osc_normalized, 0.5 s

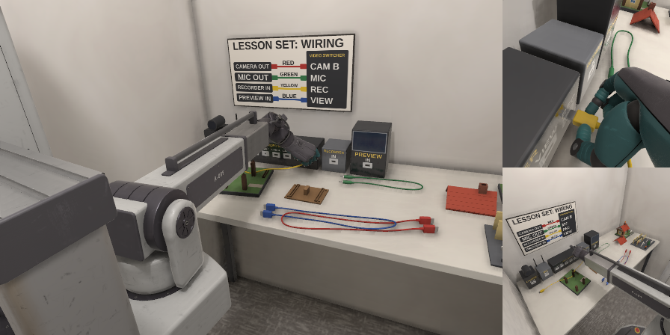R 803 40 41, 45 14 -88, 18 -98 -6, 0, tips 17 34 105, 19 61 105, 7 33 70, -8 29 64, -17 31 56. Base. Camera -275 -492 596, 73 54 -43, 56 -82 -8

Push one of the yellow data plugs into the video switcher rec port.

[0.026, 0.001, 0.003, 0.000, 0.000, 0.000, 1.00, 0.005, 0.019, -0.010, 0.007, -0.026, -0.023, 0.000, 0.000, 0.000, 0.000, 0.000, 0.000, 0.000, 0.000, 0.000, 0.000, 0.000, 0.000]
